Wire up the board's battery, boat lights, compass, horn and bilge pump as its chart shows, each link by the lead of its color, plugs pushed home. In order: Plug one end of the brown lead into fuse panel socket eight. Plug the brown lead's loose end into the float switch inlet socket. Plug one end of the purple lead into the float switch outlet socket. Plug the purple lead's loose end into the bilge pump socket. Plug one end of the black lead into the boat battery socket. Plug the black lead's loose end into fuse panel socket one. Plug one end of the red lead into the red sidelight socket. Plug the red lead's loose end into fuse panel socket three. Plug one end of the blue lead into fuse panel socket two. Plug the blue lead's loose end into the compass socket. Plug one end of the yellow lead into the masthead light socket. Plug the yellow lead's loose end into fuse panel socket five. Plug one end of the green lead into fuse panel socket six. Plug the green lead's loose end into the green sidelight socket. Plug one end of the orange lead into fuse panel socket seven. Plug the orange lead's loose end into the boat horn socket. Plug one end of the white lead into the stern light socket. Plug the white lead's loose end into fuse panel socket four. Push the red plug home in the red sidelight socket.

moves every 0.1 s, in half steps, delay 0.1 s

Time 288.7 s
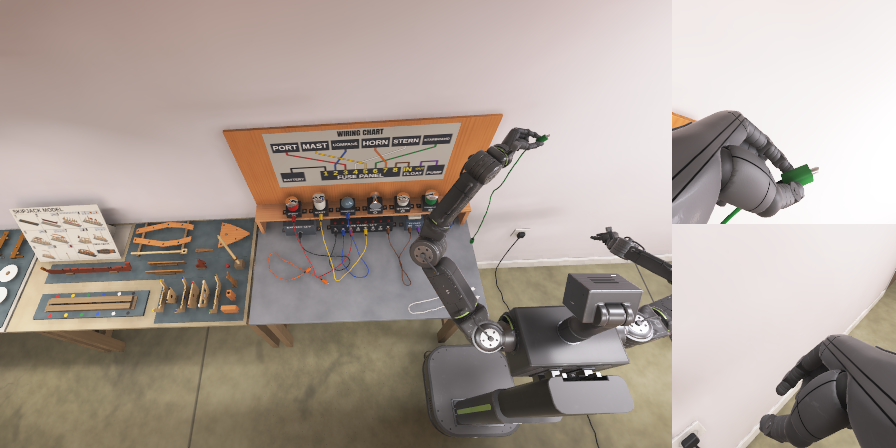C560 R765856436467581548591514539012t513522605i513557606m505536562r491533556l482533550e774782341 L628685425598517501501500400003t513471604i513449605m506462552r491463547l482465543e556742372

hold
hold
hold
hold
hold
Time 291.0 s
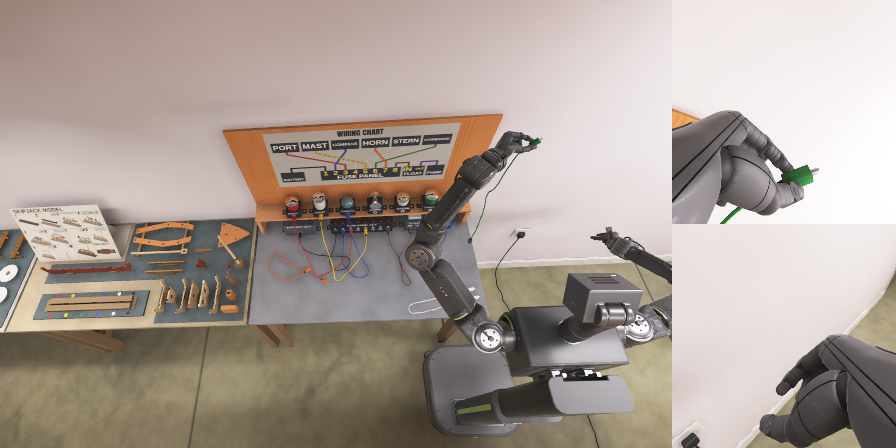C560 R765856436467581548591514539012t513522605i513557606m505536562r491533556l482533550e774782341 L621686422598519506506500400003t512471605i513449605m506462552r491463547l482465543e552743370

L389524446497476508500t502487495i502513495e427522436
L373530440497474510500t502485494i503515494e418524418
L365538434497472510500t502483493i503517493e412524396
L362546432497472510500t502481492i503518492e416532390
L362556432496472509500t502479491i503520491e424544393
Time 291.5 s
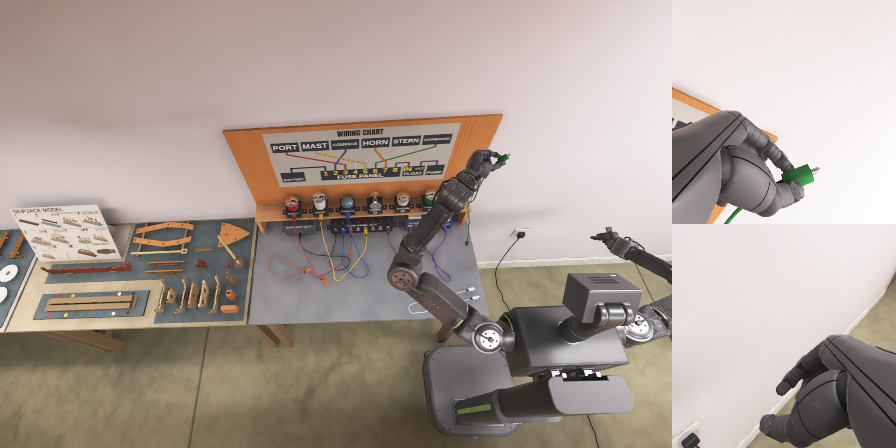C560 R765856436467581548591514539012t513522605i513557606m505536562r491533556l482533550e774782341 L599691412594524523523500403002t513470604i514449605m506462552r491463547l482465543e537747357

L361566434495472511500
L366576437495472511500
L372588439495472511500
L386598444496476509500
L399608448497478508500
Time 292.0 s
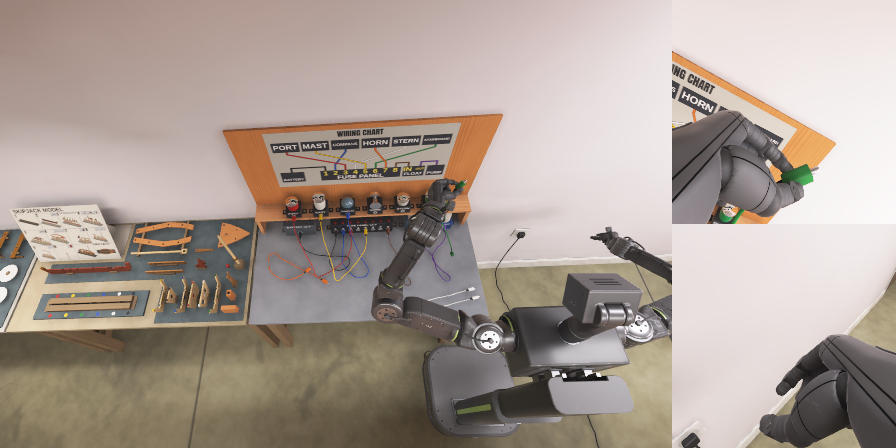C560 R765856436467581548591514539012t513522605i513557606m505536562r491533556l482533550e774782342 L572706401587530540542499409002t513470604i513450605m506462552r491463547l482465543e524759336

L416620456497482508500
L429628465498486506500
L438622476497488505500
L439612486497488505500
L433610494497488505500e515548410
